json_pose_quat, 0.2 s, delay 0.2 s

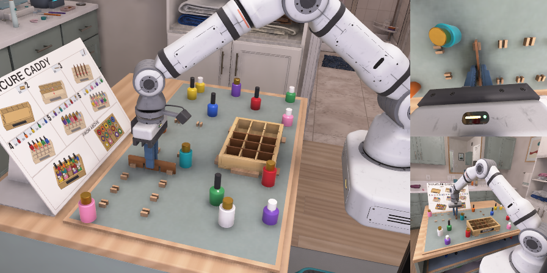R 658 228 35, 0 0 -100, 1 100 0, 12. Base. Camera 336 1026 601, 20 -84 -50, -97 -25 4
{"arm": {"position": [0.658, 0.228, 0.035], "rotation": [0.001, -0.004, -1.000, -0.001], "gripper": 0.012}, "base": [0.000, 0.000, 0.000]}

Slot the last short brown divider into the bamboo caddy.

{"arm": {"position": [0.658, 0.229, 0.035], "gripper": 0.000}}
